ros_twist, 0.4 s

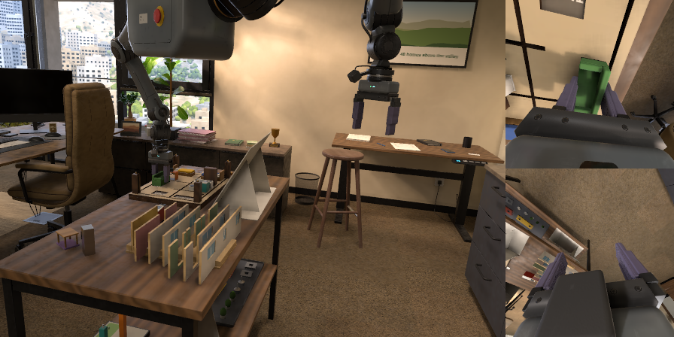R 367 -389 402, 0 0 -100, 0 -100 0, 94. L 197 528 47, 1 0 -100, -59 80 -1, 43. Base. Camera -552 -998 544, 62 74 -25, 78 -63 5

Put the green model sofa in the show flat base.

right_twist: {linear: {x: 0.000, y: 0.000, z: 0.000}, angular: {x: 0.00, y: 0.00, z: 0.00}}
right_gripper: {position: 0.094}
left_twist: {linear: {x: 0.000, y: -0.001, z: -0.016}, angular: {x: 0.00, y: 0.00, z: 0.00}}
left_gripper: {position: 0.034}
cmd_vel: {linear: {x: 0.000, y: 0.000}, angular: {z: 0.000}}
